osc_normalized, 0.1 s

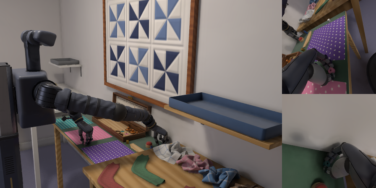R 730 -206 16, 1 0 -100, 91 -41 1, 13, tips 15 33 124, 23 61 125, 6 61 125, -10 43 56, -22 42 51. L 332 50 16, 0 0 -100, -51 86 0, 13, tips 15 -31 124, 24 -59 126, 6 -59 125, -10 -41 61, -21 -40 55. Base. Camera -215 -1473 705, 52 82 -23, 85 -53 1

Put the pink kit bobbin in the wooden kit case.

[0.000, 0.000, 0.000, 0.000, 0.000, 0.000, 0.99, 0.000, 0.000, 0.000, 0.000, 0.000, 0.000, 0.000, 0.000, 0.000, 0.000, 0.000, 0.000, 0.000, 0.000, 0.000, 0.008, 0.003, 0.027, -0.001, 0.000, 0.014, 1.00, -0.001, -0.007, 0.000, 0.000, 0.000, 0.000, 0.000, 0.000, 0.000, 0.000, 0.000, -0.007, -0.003, 0.001, -0.009, 0.000, 0.000, 0.000]
